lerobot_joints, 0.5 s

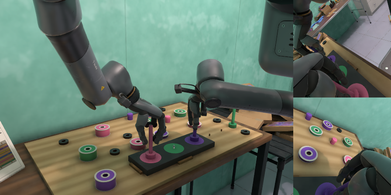R joints -2 11 -50 109 -32 -99 86, 419 -89 97, 0 -1 -100, 74 -67 1, 17, tips 17 30 124, 25 63 124, 6 63 124, -13 40 65. L joints 78 57 -121 95 -28 33 70, 430 102 97, 1 0 -100, 32 95 1, 17, tips 16 -30 123, 25 -63 125, 6 -64 125, -13 -40 66. Torso joints 756. Camera -79 562 447, 72 -63 -31, -66 -75 0
{"right_j1.pos": -2.5, "right_j2.pos": 11.1, "right_j3.pos": -49.7, "right_j4.pos": 108.9, "right_j5.pos": -32.4, "right_j6.pos": -98.8, "right_j7.pos": 86.4, "right_grip.pos": 18, "right_thumb_x.pos": 17.1, "right_thumb_y.pos": 29.8, "right_thumb_z.pos": 123.5, "right_index_x.pos": 25.0, "right_index_y.pos": 63.3, "right_index_z.pos": 124.3, "right_middle_x.pos": 5.6, "right_middle_y.pos": 63.0, "right_middle_z.pos": 124.3, "right_ring_x.pos": -13.1, "right_ring_y.pos": 40.0, "right_ring_z.pos": 64.8, "left_j1.pos": 78.3, "left_j2.pos": 57.5, "left_j3.pos": -120.7, "left_j4.pos": 94.8, "left_j5.pos": -27.6, "left_j6.pos": 32.7, "left_j7.pos": 70.1, "left_grip.pos": 18, "left_thumb_x.pos": 16.3, "left_thumb_y.pos": -30.0, "left_thumb_z.pos": 123.4, "left_index_x.pos": 25.0, "left_index_y.pos": -63.4, "left_index_z.pos": 124.5, "left_middle_x.pos": 5.6, "left_middle_y.pos": -63.7, "left_middle_z.pos": 124.6, "left_ring_x.pos": -13.1, "left_ring_y.pos": -40.3, "left_ring_z.pos": 66.1, "t1.pos": 756.0}

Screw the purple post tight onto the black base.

{"right_j1.pos": 2.3, "right_j2.pos": 45.3, "right_j3.pos": -52.1, "right_j4.pos": 126.0, "right_j5.pos": 3.9, "right_j6.pos": -59.3, "right_j7.pos": 41.4, "right_grip.pos": 18, "right_thumb_x.pos": 17.1, "right_thumb_y.pos": 30.2, "right_thumb_z.pos": 123.5, "right_index_x.pos": 25.2, "right_index_y.pos": 63.5, "right_index_z.pos": 124.4, "right_middle_x.pos": 5.6, "right_middle_y.pos": 62.7, "right_middle_z.pos": 124.1, "right_ring_x.pos": -13.2, "right_ring_y.pos": 40.6, "right_ring_z.pos": 66.1, "left_j1.pos": 78.1, "left_j2.pos": 64.0, "left_j3.pos": -128.0, "left_j4.pos": 118.0, "left_j5.pos": -14.2, "left_j6.pos": -22.5, "left_j7.pos": 101.5, "left_grip.pos": 18, "left_thumb_x.pos": 16.4, "left_thumb_y.pos": -29.7, "left_thumb_z.pos": 123.5, "left_index_x.pos": 24.9, "left_index_y.pos": -63.7, "left_index_z.pos": 124.4, "left_middle_x.pos": 5.6, "left_middle_y.pos": -63.6, "left_middle_z.pos": 124.6, "left_ring_x.pos": -13.2, "left_ring_y.pos": -40.3, "left_ring_z.pos": 66.6, "t1.pos": 756.9}
